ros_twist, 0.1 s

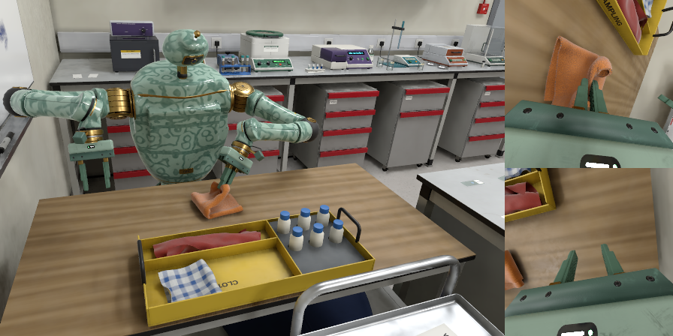R 551 -324 941, 37 1 -93, -1 -100 -1, 45. L 529 48 866, 40 -55 -73, 9 -77 63, 6. Base. Camera 1543 -262 1462, -83 34 -44, 35 93 5

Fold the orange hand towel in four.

right_twist: {linear: {x: 0.000, y: 0.000, z: 0.000}, angular: {x: 0.00, y: 0.00, z: 0.00}}
right_gripper: {position: 0.045}
left_twist: {linear: {x: -0.003, y: 0.031, z: -0.054}, angular: {x: -0.18, y: -0.04, z: 0.01}}
left_gripper: {position: 0.005}
cmd_vel: {linear: {x: 0.000, y: 0.000}, angular: {z: 0.00}}
